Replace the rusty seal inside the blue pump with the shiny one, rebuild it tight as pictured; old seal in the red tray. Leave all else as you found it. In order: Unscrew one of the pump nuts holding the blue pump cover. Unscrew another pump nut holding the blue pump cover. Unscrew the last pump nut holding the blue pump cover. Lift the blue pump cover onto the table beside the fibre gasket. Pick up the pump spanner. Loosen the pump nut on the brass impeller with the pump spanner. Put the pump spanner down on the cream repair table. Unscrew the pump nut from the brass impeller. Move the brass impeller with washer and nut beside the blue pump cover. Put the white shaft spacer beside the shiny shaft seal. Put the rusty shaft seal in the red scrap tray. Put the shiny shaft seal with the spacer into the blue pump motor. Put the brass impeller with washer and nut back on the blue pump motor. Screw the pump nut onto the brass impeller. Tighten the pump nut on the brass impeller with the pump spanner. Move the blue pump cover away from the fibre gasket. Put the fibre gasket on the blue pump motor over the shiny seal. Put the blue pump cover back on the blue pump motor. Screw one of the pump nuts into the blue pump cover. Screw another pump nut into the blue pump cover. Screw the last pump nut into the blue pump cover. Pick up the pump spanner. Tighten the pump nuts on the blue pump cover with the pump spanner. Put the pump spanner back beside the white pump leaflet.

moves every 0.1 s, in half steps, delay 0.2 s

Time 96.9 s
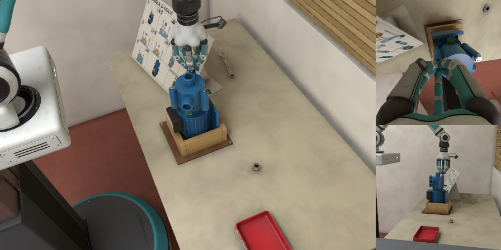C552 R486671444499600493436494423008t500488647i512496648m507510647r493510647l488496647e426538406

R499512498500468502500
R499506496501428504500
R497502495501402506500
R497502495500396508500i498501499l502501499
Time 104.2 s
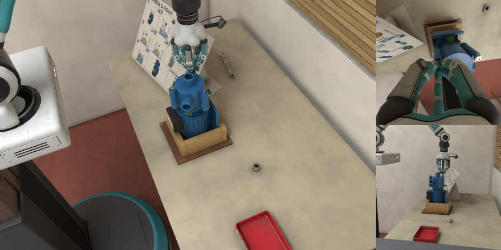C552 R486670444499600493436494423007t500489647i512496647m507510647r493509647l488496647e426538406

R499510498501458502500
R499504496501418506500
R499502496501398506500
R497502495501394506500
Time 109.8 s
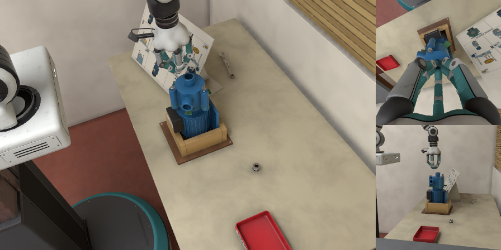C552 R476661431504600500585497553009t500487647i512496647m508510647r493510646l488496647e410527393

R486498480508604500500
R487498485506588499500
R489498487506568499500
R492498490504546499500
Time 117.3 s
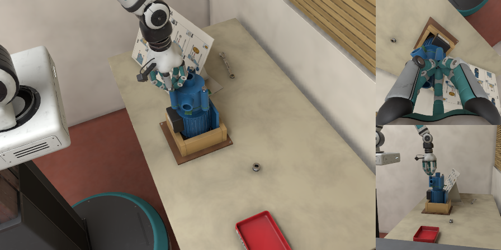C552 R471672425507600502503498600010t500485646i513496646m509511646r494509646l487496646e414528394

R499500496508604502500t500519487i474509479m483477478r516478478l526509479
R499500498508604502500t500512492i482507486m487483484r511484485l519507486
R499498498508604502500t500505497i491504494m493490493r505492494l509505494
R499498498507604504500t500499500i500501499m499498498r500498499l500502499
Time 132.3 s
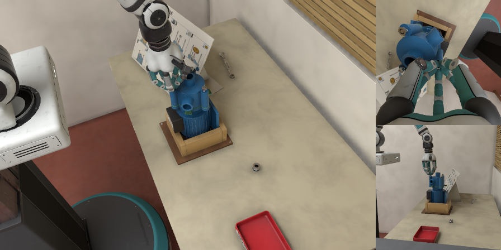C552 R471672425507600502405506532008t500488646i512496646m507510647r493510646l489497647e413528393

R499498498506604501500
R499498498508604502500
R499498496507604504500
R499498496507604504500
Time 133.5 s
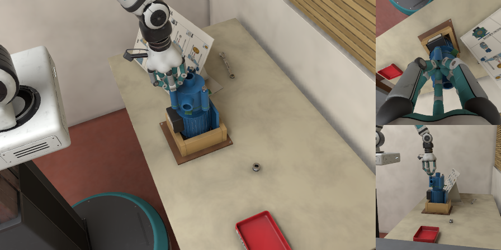C552 R471672425507600503589493545009t500488646i512496646m507510647r493510647l488496647e413528393

R499498496506604501500
R499498498506604501500
R499498498508604502500
R499498498507604504500
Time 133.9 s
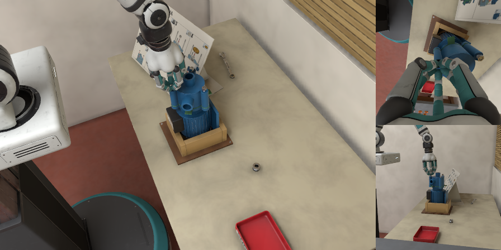C552 R471672425507600502595494470009t500488646i512496646m507510647r493510647l488496647e413528393

R499498498507604504500
R499500498508604502500
R499498498508604502500
R499498498508604502500
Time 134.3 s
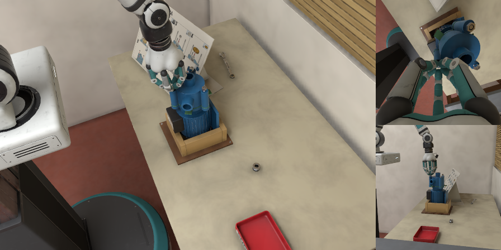C552 R471672425506600502547499412009t500488646i512496646m507510647r493510647l488496647e413528393

R499498496508606502500
R499498496505606503500
R499498498505604503500
R498498500506590501500
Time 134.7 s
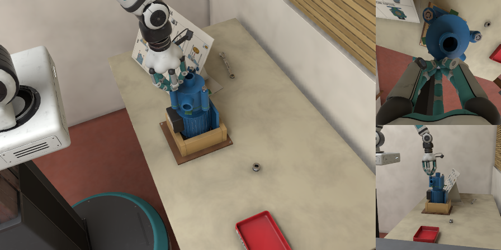C552 R471672425507600503470505405009t500488646i512496646m507510647r493510647l488496647e413528393

R499498498504552501500
R499498496502518500500
hold
hold
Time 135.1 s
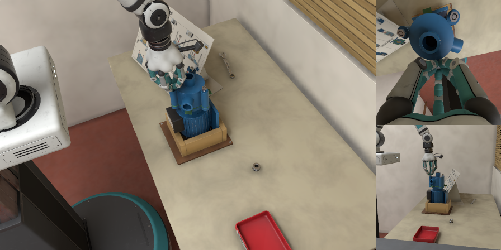C552 R471672425506600502427506432009t500488646i512496646m507510647r493510647l488496647e413528393

R499508498
R499514498500492500500
R499510498498456500500
R499506498495418497500t500500501
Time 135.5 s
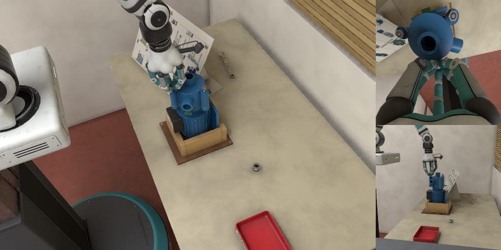C552 R471673425506600503427506432009t500488646i512496646m507510647r493510647l488496646e414528394

R499504498493398496500i499499500
R497504497492394498500l501500500
R499502496492394498500t500501499m500498499
R499502496494394499500i498499500r501499499
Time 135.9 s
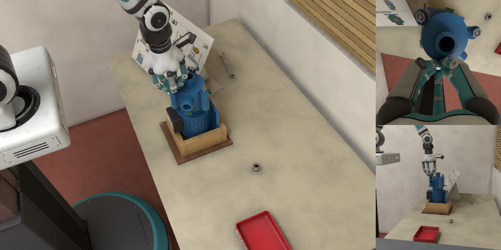C552 R471674425507600503478504403011t500486648i513497647m507511647r492511647l487496647e415529394

R497502497494394499500t500502499
R497500497492394498500l502501499
R499500498493394496500t500502499i496500499r501499499
R499500498495394497500t500502498m500497499r501498499
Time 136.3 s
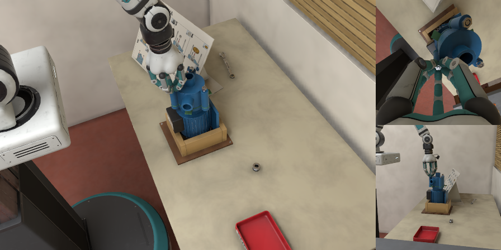C552 R471674425506600503552499415011t500486647i514496648m507512647r492511647l487496647e415529394

R499500498494396499500
R499500498492396498500t500502499i496501498m500496499
R497500497493396496500t500503499r502498499l502501499
R497500497493394496500i496501497
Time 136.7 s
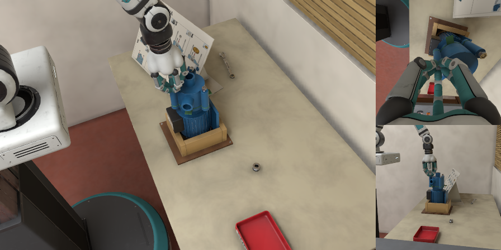C552 R471674425506600503597494477011t500487646i513495648m507512647r492511647l488496647e415529394

R499498496492394498500m500495498r503498499
R499498496492396498500l503501499
R499500498494396499500i496501498
R497498497494396499500m498495497
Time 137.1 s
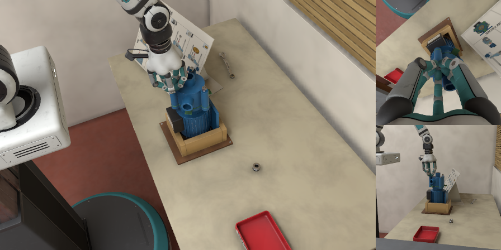C552 R471674425507600502585493553011t500487647i513495647m509511648r492511647l488496647e415529394

R499498498493396496500r503497498
R499500498493396496500i496501498m497496497r504497498
R499498498493396496500m496496497
R499498498494396499500i496502498
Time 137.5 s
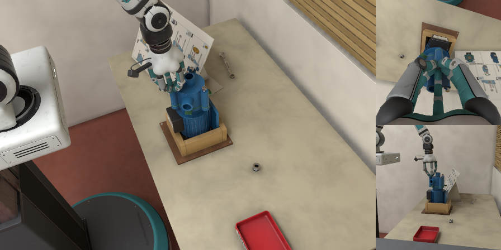C552 R471674425507600503524496597011t500487647i512496647m509510647r491511647l487496647e415529394

R499498498494394499500
R499498496493394496500m496496498r505496497l504502498
R497498497493396496500
R497500497493396496500
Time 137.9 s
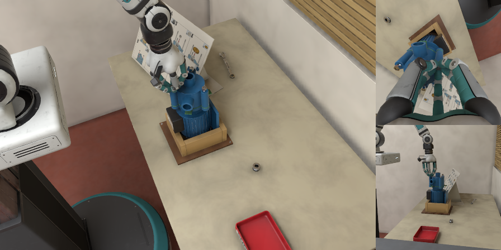C552 R471674425506600503448501586011t500487647i512496647m509510647r491511647l487496647e415529394

R499500498495396497500t500503499m496496497r506496497l504502497
R497498497494396499500i495502498m495496497
R499498496492396498500r506496497
R499500496495404497500l504503497
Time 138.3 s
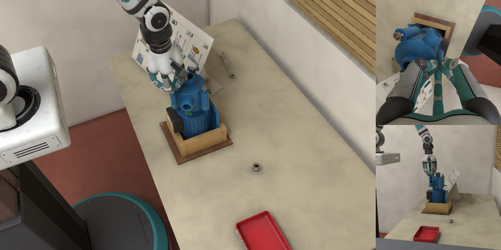C552 R471674425506600503403506525010t500487647i512496647m508510647r492510647l488495647e415529394

R497498497497442497500t500504498r506496496
Ri495503497r507496496l505503497
R499500498500498500500
Rl505504498
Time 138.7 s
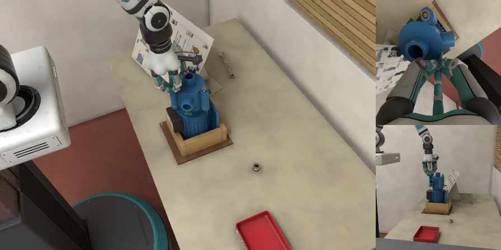C552 R471674425507600502405507470010t500487647i512495647m508510647r492510647l487495647e415529394

Rm495496497
R499496498
R499490498r507496496l505504497
R497484495500510500500t500505498r505496497l506503497
R497484495504548501500t500507497i491503495m494492495r506492495l509503495
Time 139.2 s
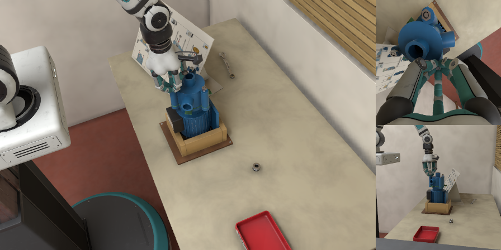C552 R471674425507600503405507470010t500487647i512496647m508510647r492511647l488495647e415529394

R499492498506584501500t500505497m495493496r504493496
R500498498507600504500t500499500i500500501m500500501r499499500l500499500
R500500498507604504500m500500501r499500501l500500501
R500498498504574501500
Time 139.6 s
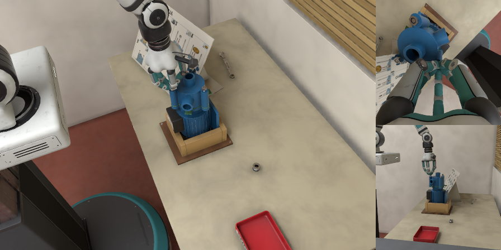C552 R471671425507600503400507503004t500490646i510497646m506508646r494509646l490497646e413528393

R499498498502530500500t500501500m499499499
R499498498
hold
R499498498500500500500
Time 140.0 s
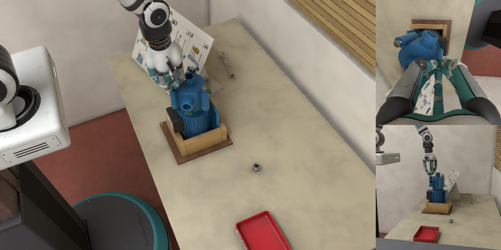C552 R471671425506600502415504553008t500488647i512496648m507510648r493510647l488496648e413528393

R499498498500504500500
R500500498500516500500
R500500498504550501500
R499498498506584501500
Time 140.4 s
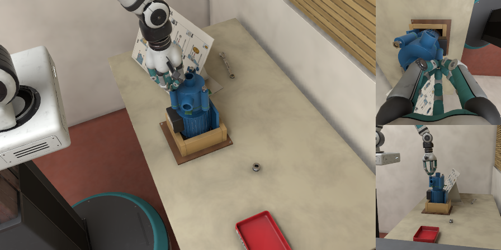C552 R471671425506600502416504554008t500488647i512496648m507510647r493510647l488496648e413528393

R499496496508600502500
R499498498508604502500
R499498498508604502500
R499498498507604504500
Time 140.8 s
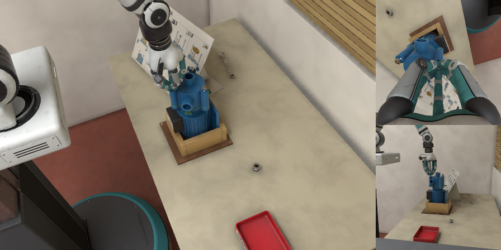C552 R471671425506600503455501589008t500488647i512496648m507510647r493510647l488496648e413528393

R499498496507606504500
R499498496505606503500
R499498498506604501500
R499498498508604502500
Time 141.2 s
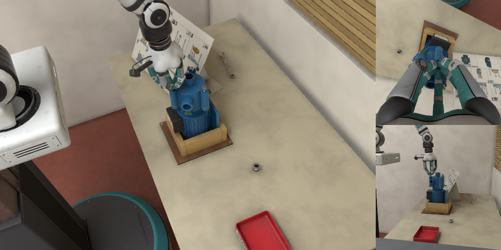C552 R471671425506600503531495595008t500488647i512496648m507510647r493510647l488496648e413528393

R499498498508604502500
R499496498508604502500
R499496498508604502500
R499498498507604504500
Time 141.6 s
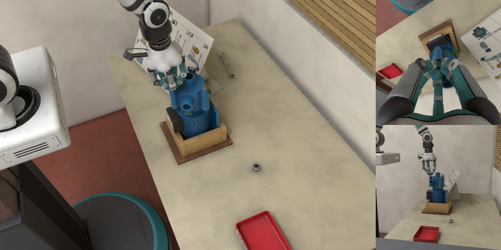C552 R471671425507600502589493546008t500488647i512496648m507510647r493510647l488496648e413528393

R499498498507604504500
R499498498508604502500
R499498496508604502500
R499498496508606502500
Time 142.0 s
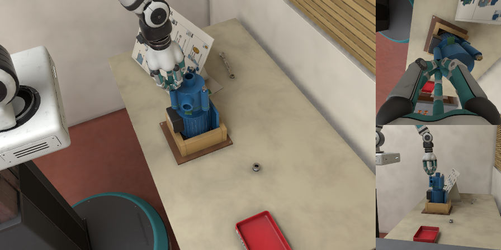C552 R471671425506600502595495470008t500488647i512496648m507510647r493510647l488496648e413528393

R499498498508606502500
R499498498508604502500
R499498498507604504500
R499498498507604504500
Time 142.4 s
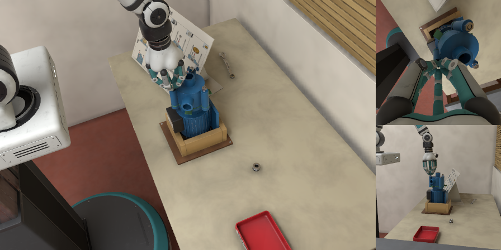C552 R471671425507600503546499411008t500488647i512496648m507510647r493510647l488496648e413528393

R499498498508604502500
R499496498506604501500
R499496498505602503500
R499498498506574501500
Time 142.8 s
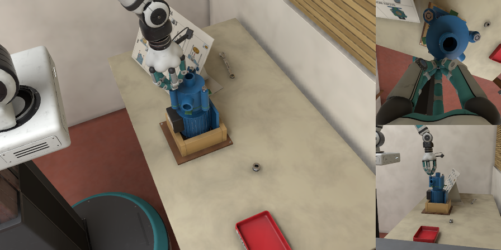C552 R471671425507600503471505404008t500488647i512496648m507510647r493510647l488496648e413528393

R499500496502532500500
hold
R499498498500500500500
hold
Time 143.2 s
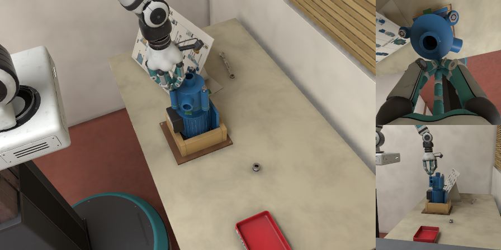C552 R471671425507600502427506432008t500488647i512496648m507510647r493510647l488496648e413528393

R499504498
R499512498
R499512498498468500500
R499504498497426497500
R499502496495402497500i498500499l502500499
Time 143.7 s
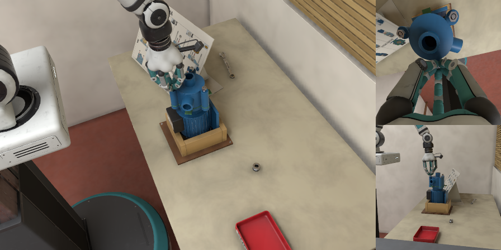C552 R471672425506600502427506432008t500488647i512496648m507510647r493510647l488496648e414528394

R499502496492396498500
R499502498492394498500t500502499i498500498l502501498
R499502498494394499500i498500498r501499499
R499502496494394499500i497500498l503501498
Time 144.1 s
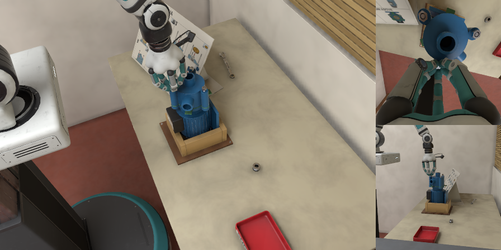C552 R471673425507600502481504402008t500488647i512497647m507510647r492510647l488496648e414528394

R499500496493394496500t500502499r502498499
R497500497493394496500
R497502497492394498500t500503499m499497499
R499502496492394498500i496500499l502501499
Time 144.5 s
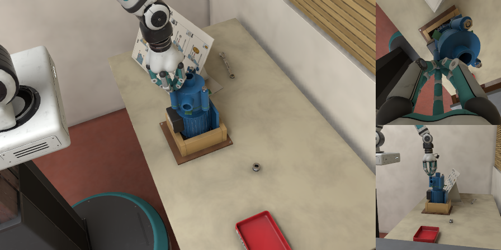C552 R471673425507600503556498417008t500488647i512497647m507510647r492510647l488496647e414528394

R499500496494394499500r503498498
R499500496494394499500m498496498r503497498l501501500
R499502496492394498500i496499499
R499502498493394496500
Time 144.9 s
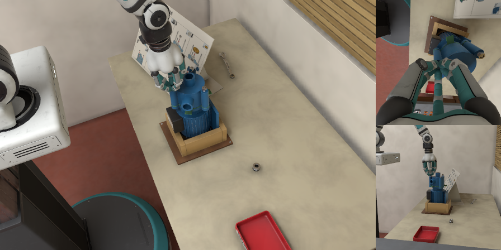C552 R471672425507600503598494481008t500489647i511497647m507510647r493510647l488496647e414528394

R499502498493394496500t500503499m498496498r503497498
R499502496492394498500i496499498
R499502496492394498500m499497498
R499502496492394498500t500503498
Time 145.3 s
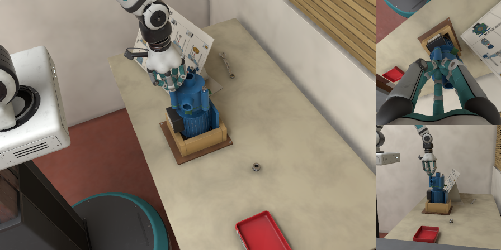C552 R471672425507600503583493555007t500489647i511497647m507510647r493509647l488496647e414528394

R499502496493394496500i495500498
R499502498495394497500t500503498l502500499
R499502498494394499500r504496497
R499502496492394498500m499496498
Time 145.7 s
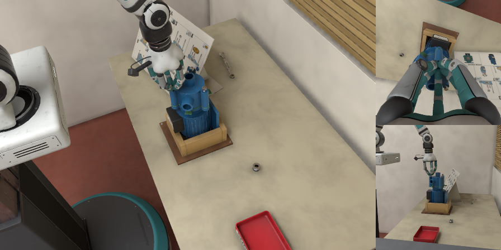C552 R471672425507600502520496598007t500489647i511496647m507510647r493510647l488496647e414528394

R499502496493394496500l502501499
R499502498493394496500t500502499
R499502496493396496500t500501500m499496499
R499502496492394498500
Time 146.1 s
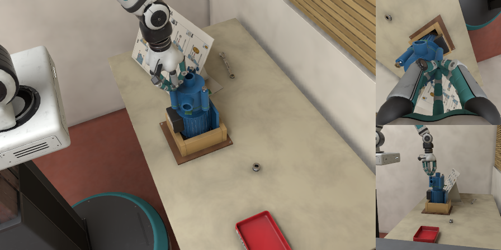C552 R471672425506600503445501584007t500489647i511496647m507510647r493509647l488496647e414528393

R499502496492394498500
R499502498495394497500t500501499i497500498m498496498l503502498
R499502498495398497500i499501499
R499502496494430499500m498496498r503498499
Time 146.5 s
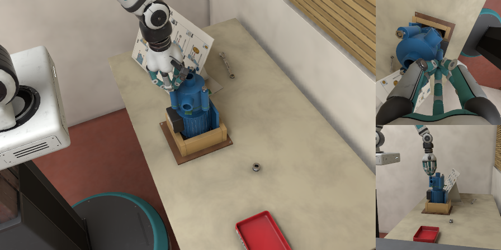C552 R471672425506600502402506521007t500488648i511496647m507509647r493509646l488496647e414528394

R499502496498470500500r502499500l503502498
R499502498500492500500t500502499l504502498
hold
Rt500503499i499501499l504502498
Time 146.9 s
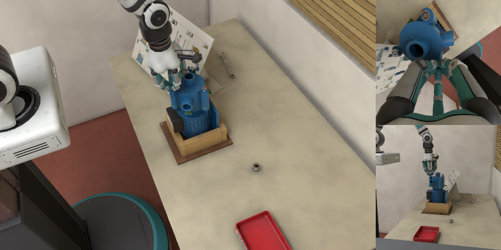C552 R471672425506600502405507471007t500488647i511496647m507509647r493509647l488496647e414528393

R501494496
R499486496500502500500m497496498r502499499
R499488498502536500500t500502499i499501500m498498499r501499499l503501499
R499494498506578501500t500501499m499500499r500500499l501500499
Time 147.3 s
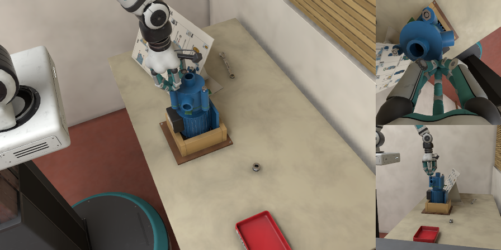C552 R471672425506600502405507470006t500488647i512496647m507508647r493509647l489496647e413528393

R499498498508600502500t500501500l501500500
R499498496508606502500m500500499
R499498498507606504500
R499498498507606504500t500501499
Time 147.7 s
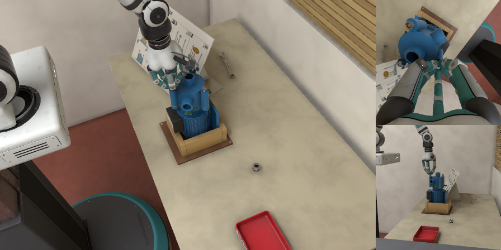C552 R471671425507600503402506517007t500488647i512496647m507509647r493510647l489496647e412528393

R499498498507606504500m499499500
R499498498506606501500
R499498498506606501500
R499498498508606502500
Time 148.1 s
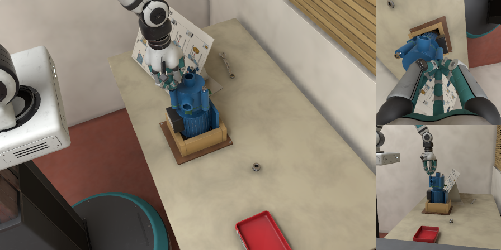C552 R471670425506600503443501582008t500488647i512496647m507510647r493510647l488496647e412527393

R499498496507608504500
R499498496507606504500
R500500498508606502500
R500500498508606502500
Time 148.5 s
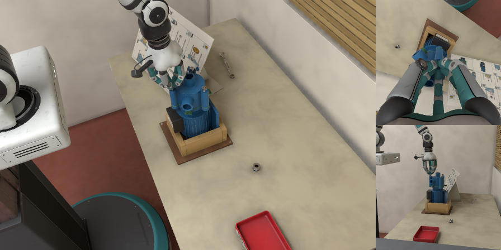C552 R471670425507600502519497598008t500488647i512496647m507510647r493510647l488496647e412527393

R499498498508606502500
R499498498508606502500
R499498498507606504500
R499498498507606504500
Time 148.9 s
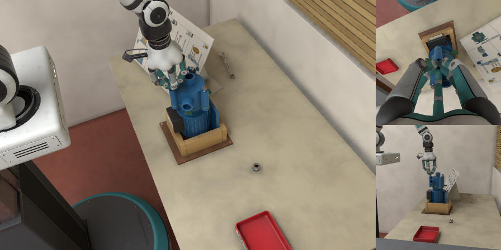C552 R471670425507600502583493555008t500488647i512496647m507510647r493510647l488496647e412528393

R499498496508606502500
R499498496508606502500
R499498498508608502500
R499498498508608502500
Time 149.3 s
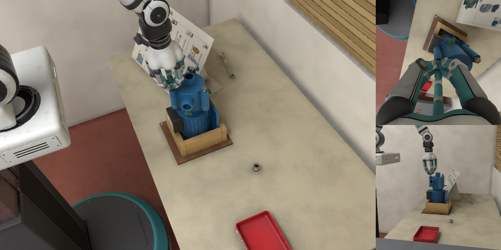C552 R471670425507600502598494479008t500488647i512496647m507510647r493510647l488496647e412528393

R499500498507606504500
R499498498507606504500
R499498498508606502500
R499498498508606502500
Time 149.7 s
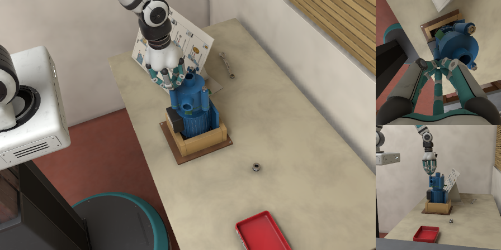C552 R471670425506600502553499415008t500488647i512496647m507510647r493510647l488496647e412528393

R499498496508606502500
R499498496508606502500
R499498498507606504500
R499498498505586503500
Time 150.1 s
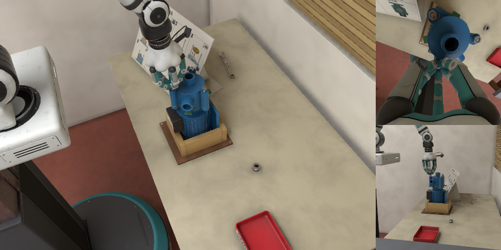C552 R471670425507600503477504403008t500488647i512496647m507510647r493510647l488496647e412528393

R499500498502544500500
R499500498500512500500
R499498498500502500500
hold
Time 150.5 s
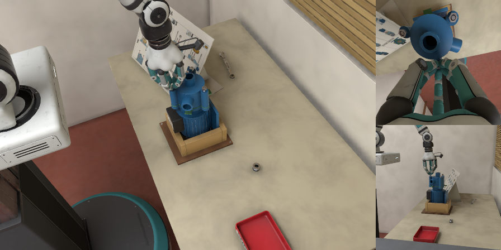C552 R471670425506600503427507432008t500488647i512496647m507510647r493510647l488496647e412528393

hold
R499508498
R499514498500492500500
R499510498498456500500
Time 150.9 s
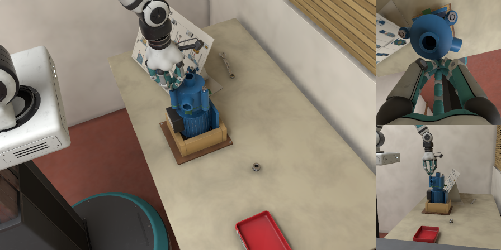C552 R471670425506600502426506433008t500488647i512496647m507510647r493510647l488496647e412528393

R499502498495418497500
R499502496493398496500i498500499
R499502498492394498500l502501499
R499502498494394499500i497500499m499498499
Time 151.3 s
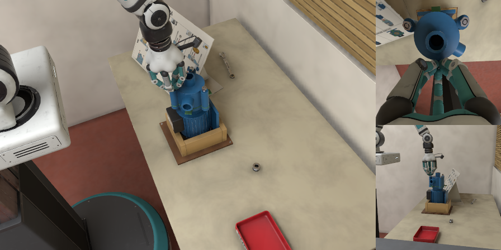C552 R471672425507600502450505413008t500488647i512497647m507510647r493510647l488496647e414528394

R499502496494394499500
R499502496495396497500t500502499i497500498m499497498l503501498
R497502497493396496500
R497502497492394498500i496499498m499497498
